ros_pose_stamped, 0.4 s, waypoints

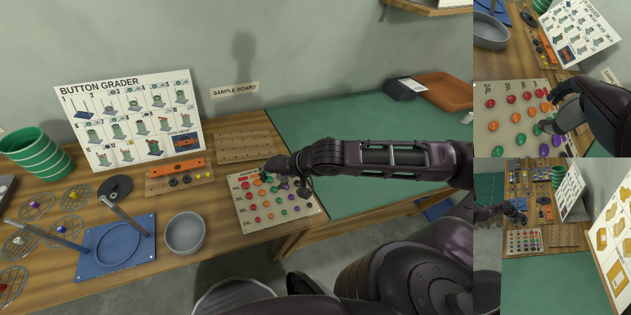R 360 -225 107, 0 0 -100, 84 55 0, 35, tips 13 15 105, 20 63 105, 6 63 106, -8 33 55, -18 33 50. Base. Head -20 51. Camera 122 -29 582, 59 -21 -78, -34 -94 0
pose: {position: {x: 0.3596, y: -0.2253, z: 0.1070}, orientation: {x: 0.475, y: 0.880, z: 0.002, w: 0.002}}
gripper: {position: 0.0350}
thumb: {thumb_x: 0.0125, thumb_y: 0.0155, thumb_z: 0.1047}
index: {index_x: 0.0200, index_y: 0.0628, index_z: 0.1054}
middle: {middle_x: 0.0057, middle_y: 0.0634, middle_z: 0.1057}
ring: {ring_x: -0.0081, ring_y: 0.0334, ring_z: 0.0552}
little: {little_x: -0.0179, little_y: 0.0326, little_z: 0.0499}
base: {forward: 0.0000, left: 0.0000, turn_left: 0.000}
head: {pan: -0.350, tilt: 0.889}

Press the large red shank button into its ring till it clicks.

finished: true
